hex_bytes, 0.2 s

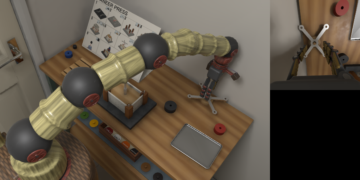R 383 1005 809, -2 100 0, -65 -1 -76, 64. Base. Camera 1081, 2 78 62, 100 -3 0

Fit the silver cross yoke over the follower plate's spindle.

82080181A800800800837800800800
